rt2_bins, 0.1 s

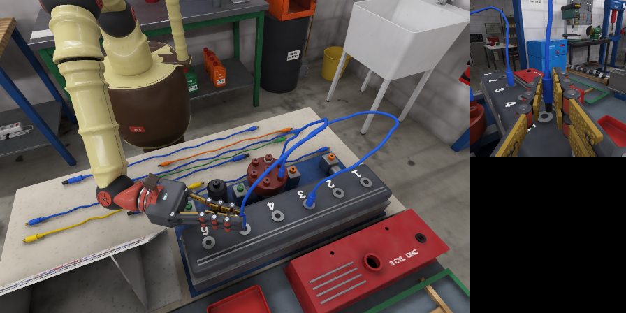R 711 428 187, 21 98 0, 98 -21 1, 15. Base. Camera 949 444 659, -65 -3 -76, -2 100 -2

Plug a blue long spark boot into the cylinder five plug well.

0 126 130 126 128 128 128 254 128 128 128
